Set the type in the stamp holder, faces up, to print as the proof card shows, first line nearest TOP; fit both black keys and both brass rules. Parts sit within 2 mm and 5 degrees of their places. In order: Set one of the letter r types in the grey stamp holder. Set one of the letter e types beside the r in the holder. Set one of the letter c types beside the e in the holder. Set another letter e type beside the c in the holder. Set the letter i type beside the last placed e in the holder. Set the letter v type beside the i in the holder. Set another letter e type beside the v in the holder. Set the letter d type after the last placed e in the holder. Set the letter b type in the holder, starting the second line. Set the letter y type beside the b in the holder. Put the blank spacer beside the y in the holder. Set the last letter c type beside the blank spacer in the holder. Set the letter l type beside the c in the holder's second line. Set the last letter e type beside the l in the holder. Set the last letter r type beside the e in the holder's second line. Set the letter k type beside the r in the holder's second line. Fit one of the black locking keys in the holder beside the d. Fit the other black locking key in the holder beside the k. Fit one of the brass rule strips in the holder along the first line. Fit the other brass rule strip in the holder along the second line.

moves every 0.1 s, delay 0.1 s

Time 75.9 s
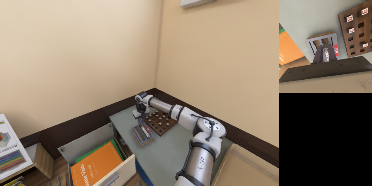C529 R502637377498600501588501548017e567577312

R499506500
R500506500
R501506500
R500506500
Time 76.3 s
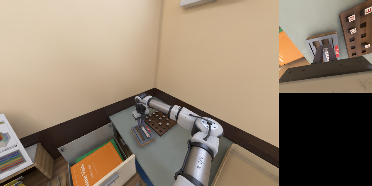C529 R502640377499600500588501548017e567578313

R500506500
R500506500
R501506499
R501505498
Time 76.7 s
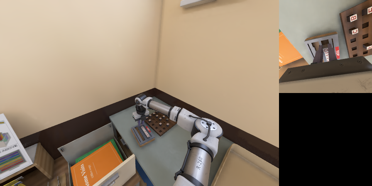C529 R502642377499600500588501548017e567580313

R501504498
R501504498
R500504499500500499510
R500503499500500499507
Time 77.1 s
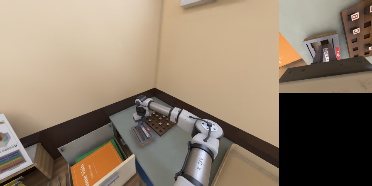C529 R502644377499600500588501548017e567580313

hold
hold
hold
hold
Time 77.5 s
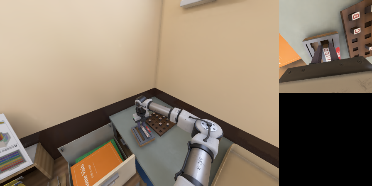C529 R502645376500600500588500548024e567580313

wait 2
R500493500
R501486502
R504481509
R508482518500498500508
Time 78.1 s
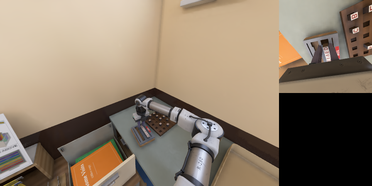C529 R503642377500600500588500548024e567579313

R514491531500494500500
R519501542500490500500
R519509544500490500500
R517512540500492499500
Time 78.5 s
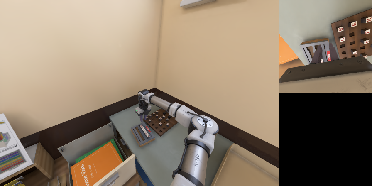C529 R509638391500600500583500556032e560578318

R514512531501495499500
R510510522
R506506512
R502503504
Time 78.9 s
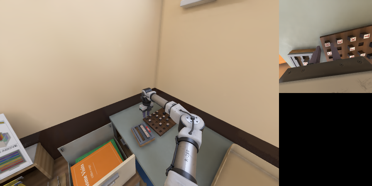C529 R514642402500600500579500561032e555581322

hold
hold
R500505500
R500510500
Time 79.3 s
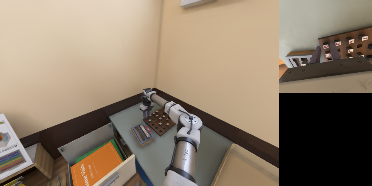C529 R514643403500600501579499561032e555581322

R500512499
R500511499
R500507500
R500504500
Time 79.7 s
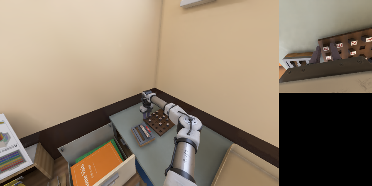C529 R514647403500600501579499561032e555583322

hold
R500501500
R500500501500500500468
hold
